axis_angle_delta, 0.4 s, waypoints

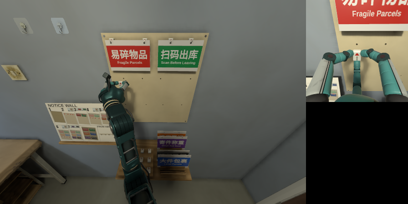R -94 577 524, 8 100 2, 86 -6 -50, 21, tips 0 -19 152, 16 9 152, -17 10 151. Base. Head 86 33. Camera 36 89 734, 6 84 -54, 100 -7 0

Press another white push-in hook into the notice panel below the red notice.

position: 0.2 1.3 0.5; rotation: 1.00 -0.07 0.00 1.0; gripper: 0.6; thumb: 0.0 2.1 -1.2; index: -2.6 -1.7 -1.8; middle: 2.5 -1.5 -1.6
base: 0.0 0.0 0.0
